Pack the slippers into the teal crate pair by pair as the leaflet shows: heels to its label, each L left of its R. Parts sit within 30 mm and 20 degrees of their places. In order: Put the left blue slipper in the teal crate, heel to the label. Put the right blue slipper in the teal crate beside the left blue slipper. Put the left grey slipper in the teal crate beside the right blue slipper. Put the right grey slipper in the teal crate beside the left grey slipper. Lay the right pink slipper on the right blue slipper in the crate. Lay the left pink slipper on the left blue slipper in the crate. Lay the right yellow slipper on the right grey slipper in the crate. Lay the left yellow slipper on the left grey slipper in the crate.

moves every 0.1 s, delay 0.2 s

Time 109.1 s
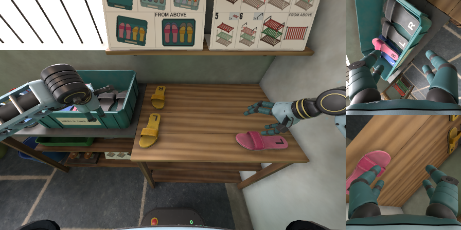C550 R582601331468586539433450555090t518447631i519553631m481553632r481447631e618578239 L421587340470581551540559430090t519553631i519447631m481448631r481553631e378561268 E500550

R523529487495471474500
R523528486493473474500
R521524486492477478500
R517518488493483482500
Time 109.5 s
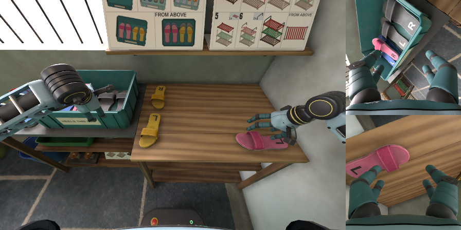C550 R591613326485595527405479522090t518447631i519553631m481553632r481447631e620573238 L421587340470581551540559430090t519553631i519447631m481448631r481553631e378561268 E500550

R511510492495490489500
hold
hold
hold
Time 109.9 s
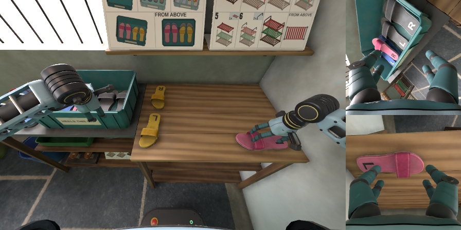C550 R597619323500598518400499504090t518447631i519553631m481553632r481447631e622566240 L421587340470581551540559430090t519553631i519447631m481448631r481553631e378561268 E500550

R500499498500500500500
hold
hold
R499519500t500505500i500495500m500496500r500506500
R498537501500499500500t500511500i500489500m500490500r500512500
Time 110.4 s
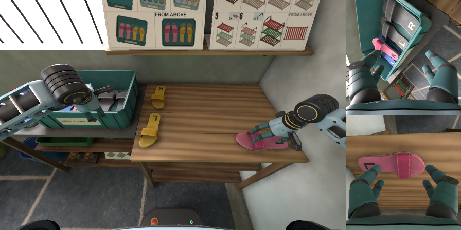C550 R597619322500599517400500503090t518447631i519553631m481553632r481447631e622565241 L421587340470581551540559430090t519553631i519447631m481448631r481553631e378561268 E500550

R499544502t500511500i500489500m500489500r500512500
R499537502t500511500i500489500m500490500r500512500
R499522500t500511500i500489500m500490500r500512500
R499510499t500511500i500489500m500489500r500512500
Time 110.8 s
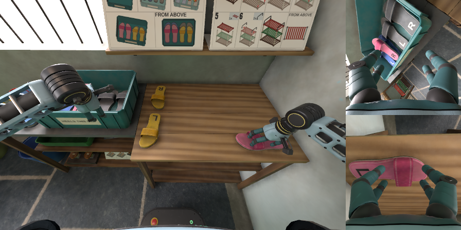C550 R597629323500599517400500502074t518456632i519545631m481546632r481455631e621570241 L421587340470581551540559430090t519553631i519447631m481448631r481553631e378561268 E500550

Rt500512500i500488500m500489500r500512500
Rt500512500i500488500m500488500r500512500
Rt500506500i500488500m500487500r500510500
Rt500499500i500499500m500494500r500500499
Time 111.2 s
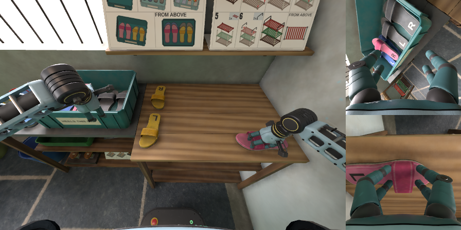C550 R597634323500599517400500502049t518468632i519533631m481534632r481468631e620573241 L421587340470581551540559430090t519553631i519447631m481448631r481553631e378561268 E500550

Rt500505498i500494498m500495498r500504498
Rt500510497i500488497m500490497r500511497
Rt500514496i500482495m500484495r500519495
hold
Ri500482495r500516496
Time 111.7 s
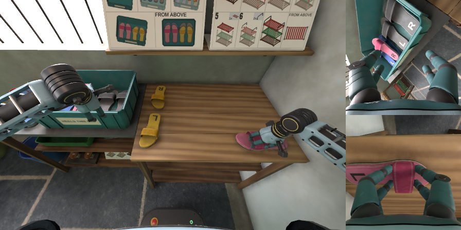C550 R597635323500599517400500502041t518472631i519529631m481529632r481472631e620573241 L421587340470581550540559430090t519553631i519447631m481448631r481553631e378561268 E500550

hold
Rm500485496r500514496
hold
hold
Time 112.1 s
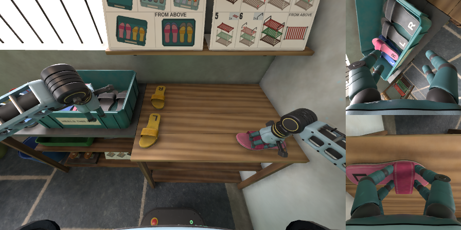C550 R597635323500599517400500502038t518474630i519528631m481527631r481475631e620573241 L421587340470581551540559430090t519553631i519447631m481448631r481553631e378561268 E500550

R499491500502501499500
R497482502504502500500
R493471506507504501500
R490464510509507502500
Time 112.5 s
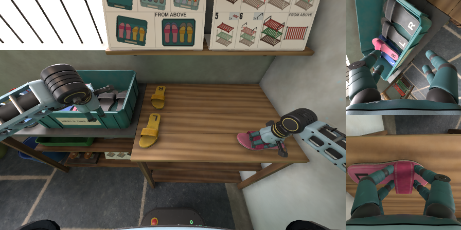C550 R597634323500599517400500502037t518475630i519527631m481526631r481475630e620572241 L421587340470581551540559430090t519553631i519447631m481448631r481553631e378561268 E500550

R486455515512511505500
R483447519514514507500e500500502
R481441520514516509500
R480438520513517510500
